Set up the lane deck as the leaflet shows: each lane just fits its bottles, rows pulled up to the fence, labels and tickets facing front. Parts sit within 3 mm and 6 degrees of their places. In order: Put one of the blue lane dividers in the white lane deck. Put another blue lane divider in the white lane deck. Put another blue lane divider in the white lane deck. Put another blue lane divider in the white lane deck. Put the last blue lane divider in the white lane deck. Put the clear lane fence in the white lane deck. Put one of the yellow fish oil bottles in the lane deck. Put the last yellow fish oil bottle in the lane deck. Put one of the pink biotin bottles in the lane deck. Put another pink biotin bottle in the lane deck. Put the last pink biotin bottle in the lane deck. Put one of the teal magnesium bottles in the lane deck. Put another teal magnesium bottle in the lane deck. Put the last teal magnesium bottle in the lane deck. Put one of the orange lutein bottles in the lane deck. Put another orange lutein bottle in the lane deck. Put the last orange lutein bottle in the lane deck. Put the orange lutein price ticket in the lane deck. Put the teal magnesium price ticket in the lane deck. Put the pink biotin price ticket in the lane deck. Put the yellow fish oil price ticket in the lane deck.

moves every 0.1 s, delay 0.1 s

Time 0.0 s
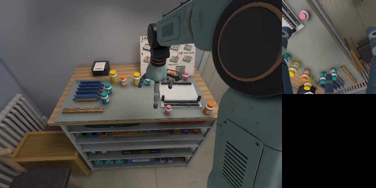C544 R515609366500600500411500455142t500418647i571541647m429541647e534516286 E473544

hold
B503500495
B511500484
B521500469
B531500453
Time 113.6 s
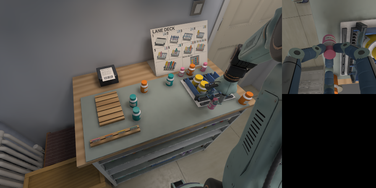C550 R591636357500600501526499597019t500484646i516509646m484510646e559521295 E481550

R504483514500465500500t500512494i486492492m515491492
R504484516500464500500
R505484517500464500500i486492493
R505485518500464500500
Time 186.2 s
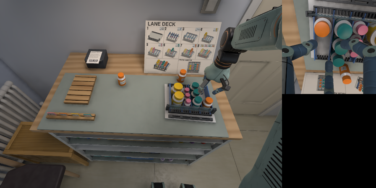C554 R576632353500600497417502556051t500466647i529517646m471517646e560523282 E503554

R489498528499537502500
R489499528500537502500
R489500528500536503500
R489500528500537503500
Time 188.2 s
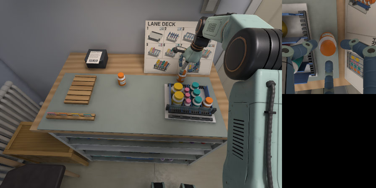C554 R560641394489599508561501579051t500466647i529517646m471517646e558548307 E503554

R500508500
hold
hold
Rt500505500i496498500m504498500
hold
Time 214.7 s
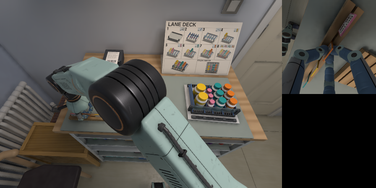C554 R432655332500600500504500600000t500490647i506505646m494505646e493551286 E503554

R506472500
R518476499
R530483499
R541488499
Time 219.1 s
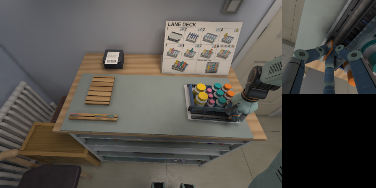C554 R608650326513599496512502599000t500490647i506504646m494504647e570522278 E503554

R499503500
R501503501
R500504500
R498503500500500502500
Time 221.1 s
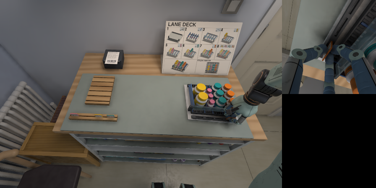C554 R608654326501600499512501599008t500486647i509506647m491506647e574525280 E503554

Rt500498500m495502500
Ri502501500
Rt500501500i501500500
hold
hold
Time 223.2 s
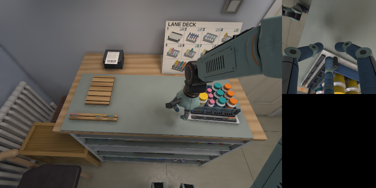C554 R543642328502600499509501600027t500479646i519511647m481511647e550515269 E503554

R444501502500499502500
R445501502
R445501502500499501500
R444501502
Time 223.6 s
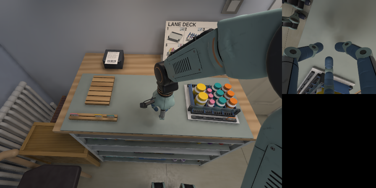C554 R519642328501600499508501600027t500479646i519511647m481511647e542517272 E503554

R443501502500499501500
R444502502
R445503502501499501500
R445504502
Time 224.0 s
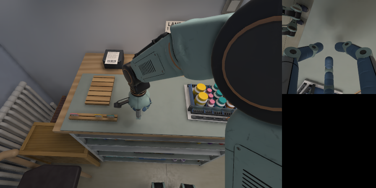C554 R494643329501600500506500600027t500479646i519511647m481511647e532521276 E503554

R445505502500499501500
R447507502
R455508502500499501500
R464508502
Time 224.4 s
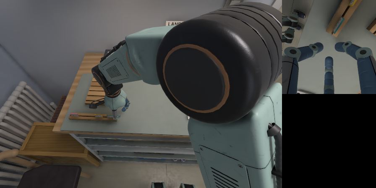C554 R471646330501600500505500600027t500479646i519511647m481511647e519528280 E503554

R475508501
R486508500
hold
R499501500
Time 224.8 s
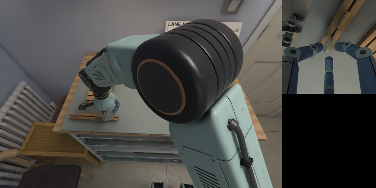C554 R461649330501600500505500600027t500479646i519511647m481511647e512533283 E503554

hold
hold
R500508501
R501515501
R501517501
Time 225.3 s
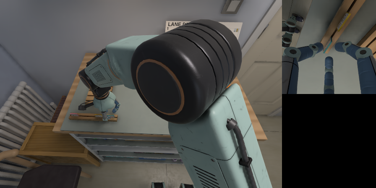C554 R461650330501600500505500600027t500479646i519511647m481511647e511534283 E503554

R501514500
R500508500
hold
hold
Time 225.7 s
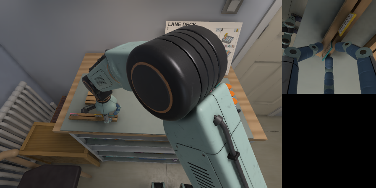C554 R461656331501600500504500600027t500479646i519511647m481511647e510536285 E503554

Rt500505500i496497500m504497500
hold
Rt500505500i495497500m505497500
Rt500505500i495497500m505497500
Rt500505500i495498500m505498500
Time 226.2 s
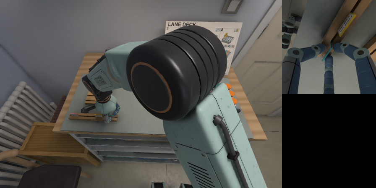C554 R461656331501600500504500600018t500483646i515508647m485509647e510536285 E503554

Rt500505500i495497500m505497500
Rt500505500i495497500m505497500
Rt500505500i495497500m505497500
Rt500499500i495497500
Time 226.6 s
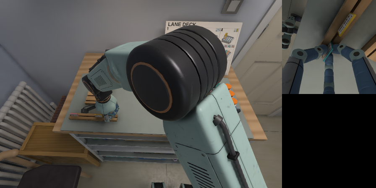C554 R461656331501600500505500600007t500489647i510506647m490506647e510536285 E503554

Rt500502499i497498499m502498499
Rt500506497i493496496m507496496
Rt500512495i490494493m511493493
Rt500513493i486492490m514492490
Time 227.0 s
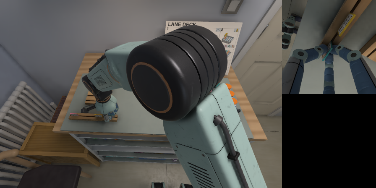C554 R461656331500600500505500600003t500489647i507505647m493505647e510536285 E503554

Rt500512494
Rt500512494i487491491m513491491
hold
hold
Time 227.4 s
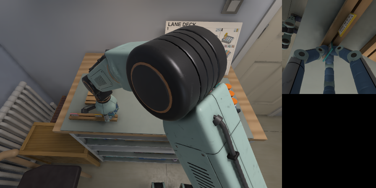C554 R461656331501600500504500600000t500490647i506504646m494504646e510536285 E503554

R500493500
R502486500
R513482500
R525482500
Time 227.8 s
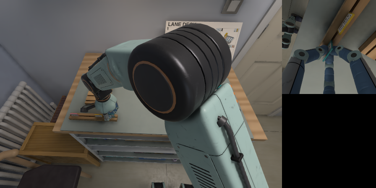C554 R462653330501600500505500600000t500490647i506504646m494504646e511535284 E503554

R538484499
R547487499
R551490499499501499500
R554492499499501498500
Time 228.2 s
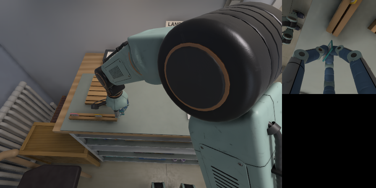C554 R477646330500600500504500600000t500490647i506504646m494504646e521527280 E503554

R554494498499501498500
R555495498499501498500
R554496499499501498500
R555497499499501497500
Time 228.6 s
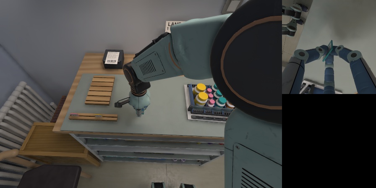C554 R500643330502600499506501600000t500490647i506504646m494504646e533520276 E503554

R554497499
R554498499499501498500
R554498499499501497500
R555499499
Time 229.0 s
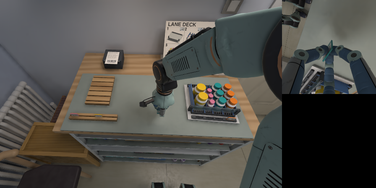C554 R525642329504600498507502600000t500490647i506504646m494504646e543517272 E503554

R555499499499501498500
R555500499499501498500
R556501499499501497500
R555502500
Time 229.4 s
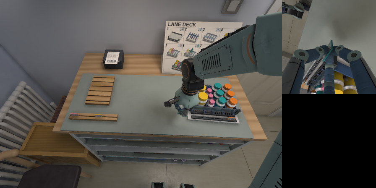C554 R548641328505600497509503600000t500490647i506504646m494504646e550516270 E503554

R554502500499500497500
R555503500
R554505500500501498500
R553507500500501498500
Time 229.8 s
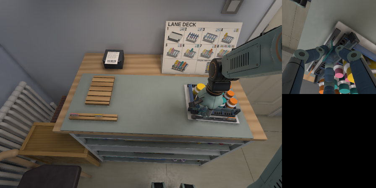C554 R569642328508600496509504600000t500490647i506504646m494504646e556516271 E503554

R545508500
R536510500
R522511500
R511510500
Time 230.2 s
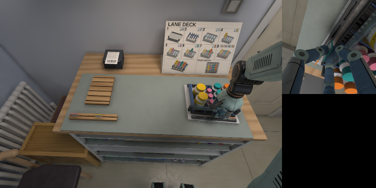C554 R592646327509600495510504599000t500490647i506504646m494504646e563519275 E503554

R504506501
hold
hold
hold
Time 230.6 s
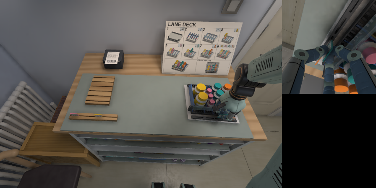C554 R595649327509599495510504599000t500490647i506504646m494504646e565521277 E503554

R499504499500501497500
R498507500500501494500
R499506501
R500504500
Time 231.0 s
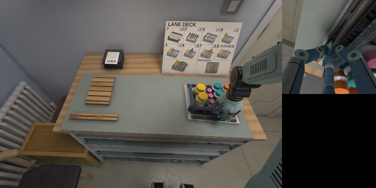C554 R595650327514599495511503599000t500490647i506504646m494504646e564521278 E503554

R500504499
R499504500
R498503501500500502500
R498503501500500504500
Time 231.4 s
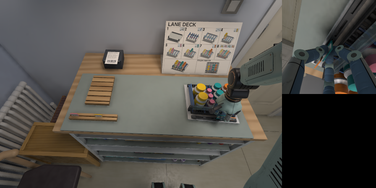C554 R594652327514599495511503599000t500490647i506504646m494504646e564522279 E503554

R501504499501500509500
R504504499501500512500
R503503500501500508500
hold
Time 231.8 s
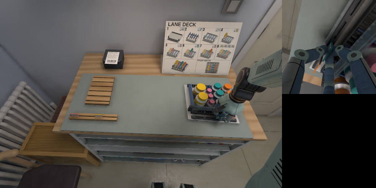C554 R595654327502600496511504599000t500490647i506504646m494504646e568523280 E503554

R500500500
hold
hold
hold
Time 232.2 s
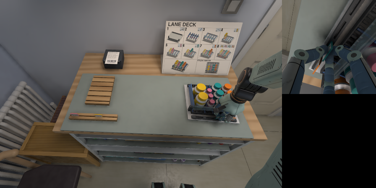C554 R595654327501600497511503599000t500490647i506504646m494504646e568523280 E503554

R500502500t500509495i491494494m510494494
R500503501t500506497i494496496m506496496
Rt500502499i498498499m502498499
R500501500t500499500i501500500m499500500
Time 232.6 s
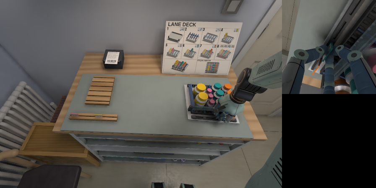C554 R595654327501600497511503599001t500490647i506505646m494505646e569523281 E503554

Rt500497500i502501500m497501500
Rt500495500i504502500m496502500
Rt500493499i507504500m493503500
Ri507503500m494503500
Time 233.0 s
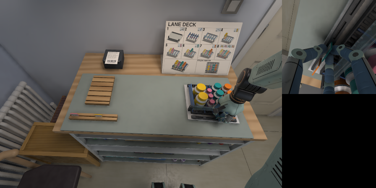C554 R595655327501600497511503599008t500486647i509506646m491506646e569524281 E503554

Rt500498500
hold
hold
Rm499500500
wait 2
R500493500
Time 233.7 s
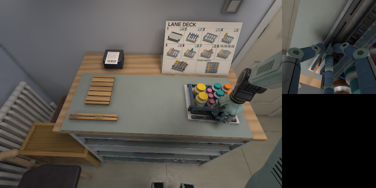C554 R595655327501600497511503599019t500482647i515509646m485509646e569524281 E503554

R499486500
R492482500
R483482500t500496500i504502500m496502500
R469485501
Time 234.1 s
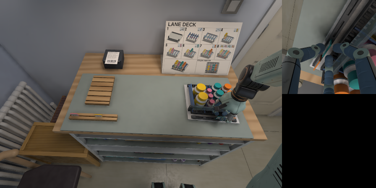C554 R593650327501600497511503599019t500482647i515509646m485509646e567521278 E503554

R458489501
R451493501
R447495501
R446496502
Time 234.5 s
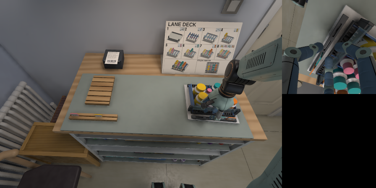C554 R577644328502600497511503599027t500478647i518511646m481511646e559517273 E503554

R445497501500499501500
R445498501
R445499502501499501500
R445499502
